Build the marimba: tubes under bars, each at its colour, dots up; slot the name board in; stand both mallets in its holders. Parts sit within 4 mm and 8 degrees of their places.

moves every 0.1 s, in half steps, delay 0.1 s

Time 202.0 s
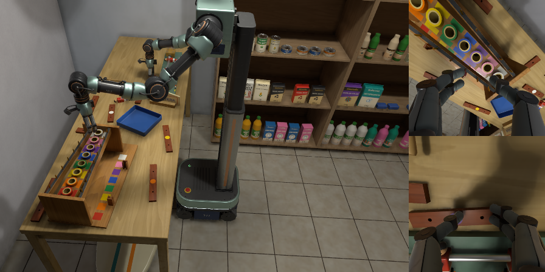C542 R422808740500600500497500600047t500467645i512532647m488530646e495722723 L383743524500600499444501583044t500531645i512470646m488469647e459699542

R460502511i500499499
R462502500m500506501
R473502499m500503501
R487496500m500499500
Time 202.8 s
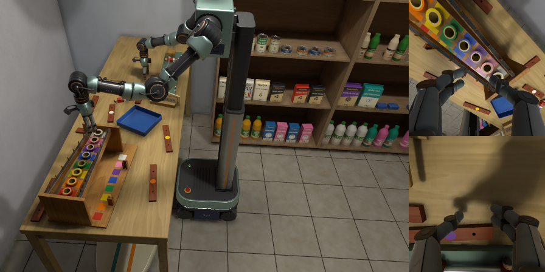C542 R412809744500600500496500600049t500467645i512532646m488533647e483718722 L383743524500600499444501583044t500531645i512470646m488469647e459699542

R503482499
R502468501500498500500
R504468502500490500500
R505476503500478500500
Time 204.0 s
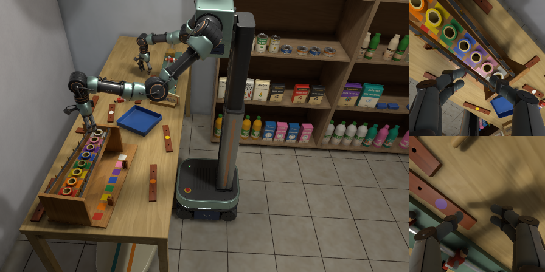C542 R413801745500600500423500563048t500467645i512532646m488532646e487719725 L383743524500600499444501583044t500531645i512470646m488469647e459699542

R501494503500430500500
R502494505498434499500
R503498504498448499500
R501504503500460500500
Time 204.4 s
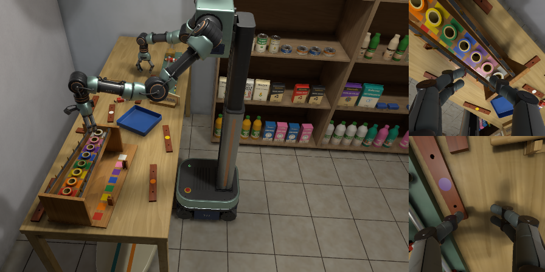C542 R413800745500600500401500516048t500467645i512532646m488532646e486718726 L383743524500600499444501583044t500531645i512470646m488469647e459699542

R499512502502476501500
R500518500
R501514498
hold
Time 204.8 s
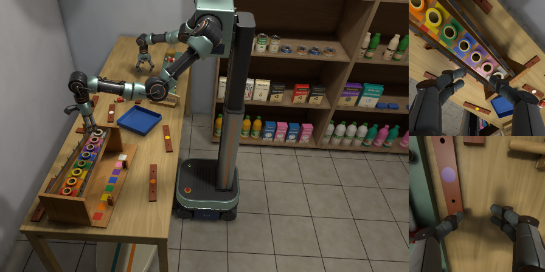C542 R412803746500600500400500497048t500467645i512532646m488532646e485718725 L383743524500600499444501583044t500531645i512470646m488469647e459699542

hold
hold
hold
R506496497498512499500
R510492490498526499500
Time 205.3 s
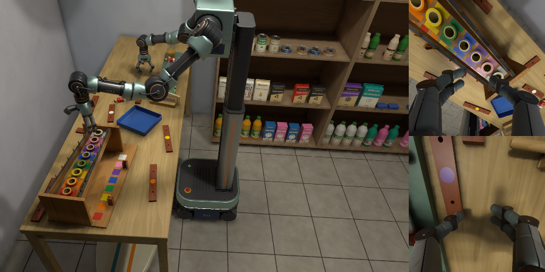C542 R412804746500600500400500498048t500467645i512532646m488532646e485718725 L383743524500600499444501583044t500531645i512470646m488469647e459699542

R517490482500542500500
R520490475500558500500
R523492469500568500500
R524492468500572500500
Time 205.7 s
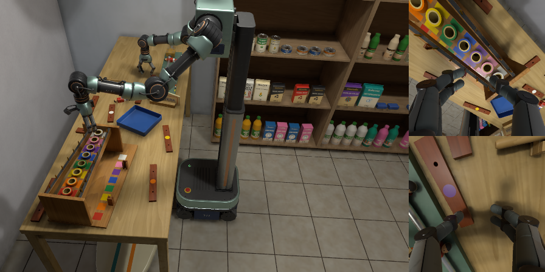C542 R415802741500600500406501533048t500467645i512532646m488532646e489720724 L383743524500600499444501583044t500531645i512470646m488469647e459699542

R527492467500574500500
R524492468500574500500
R523492469500574500500
R523494469500572500500
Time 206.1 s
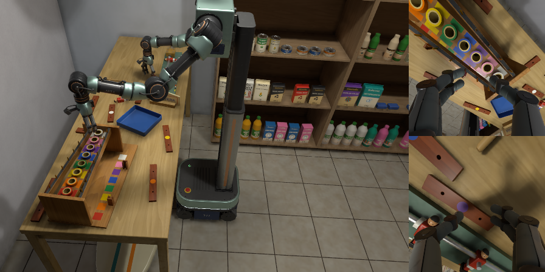C542 R420801734500600500437500578048t500467645i512532646m488532646e496723722 L383743524500600499444501583044t500531645i512470646m488469647e459699542

R523494469500570500500
R521492473500564500500
R518496480500552500500
R513504484500538500500
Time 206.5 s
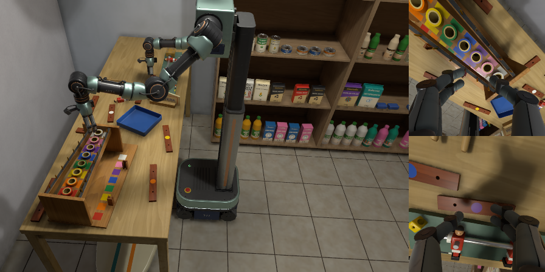C542 R425799728500600500482500598048t500467645i512532646m488532646e502726720 L383743524500600499444501583044t500531645i512470646m488469647e459699542

R507514490500522500500
R505520496
R503514499500502500500
R502504501
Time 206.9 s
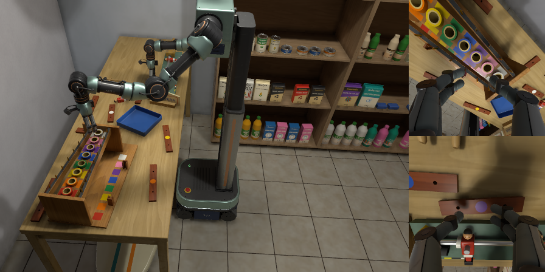C542 R426803726500600500496500600048t500467645i512532646m488532646e504726718 L383743524500600499444501583044t500531645i512470646m488469647e459699542

hold
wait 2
R500514500
R498526499
R499526497
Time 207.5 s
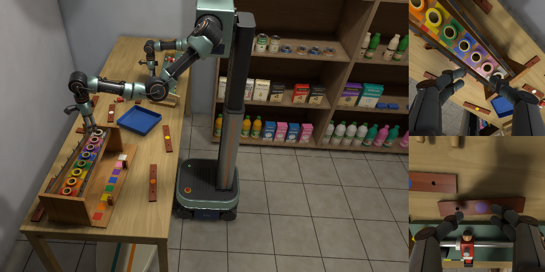C542 R426804726500600500497500600048t500467645i512532646m488532646e503726717 L383743524500600499444501583044t500531645i512470646m488469647e459699542

R501518498499500502500
R502510501
hold
Ri500500501m500500501
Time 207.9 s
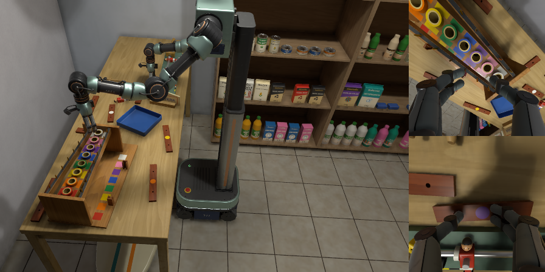C542 R425808726500600500497500600048t500467645i512532646m488532646e502726716 L383743524500600499444501583044t500531645i512470646m488469647e459699542

hold
R503504504
R501504514
R498502529
R494502542
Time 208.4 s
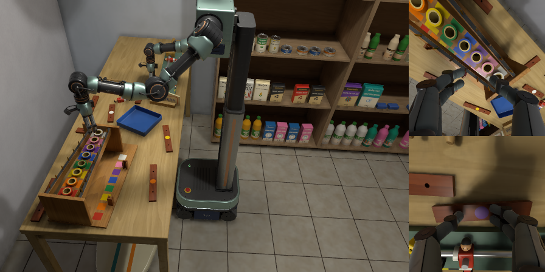C542 R425808727499600500497500600046t500467645i512530646m488530646e501726717 L383743524500600499444501583044t500531645i512470646m488469647e459699542

R493502548i500503501m500503501
R491502552
R491502552i500504501m500504501
R485502549m500505501
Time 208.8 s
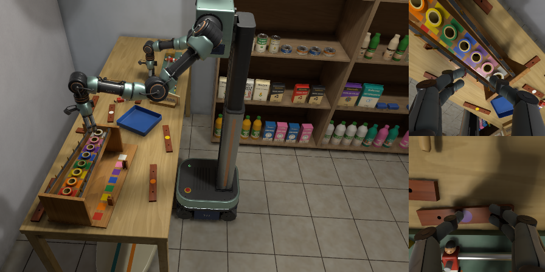C542 R423808736500600500497500600045t500467645i512530646m488529646e498724721 L383743524500600499444501583044t500531645i512470646m488469647e459699542

R479502543
R468502526i500500499m500506501
R461502509m500506501
R464500499m500506501
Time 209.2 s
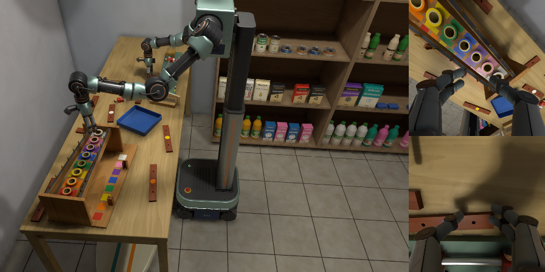C542 R418808744500600500497500600047t500467645i512533647m488530646e490720724 L383743524500600499444501583044t500531645i512470646m488469647e459699542

R471500498m500504501
R484496500m500499500
Rm500497499
hold
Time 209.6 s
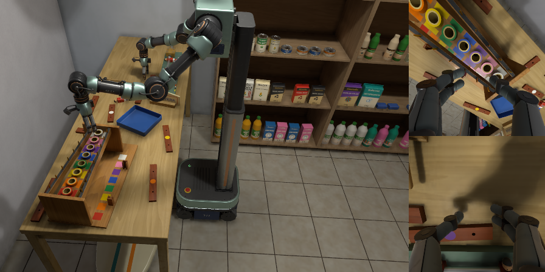C542 R411809744500600499497501600049t500467645i512532646m488535647e482717723 L382743524500600499444501583044t500531645i512470646m488469647e459699542

R504498500m500498500
R503496499
R503482499
R502468501500498500500
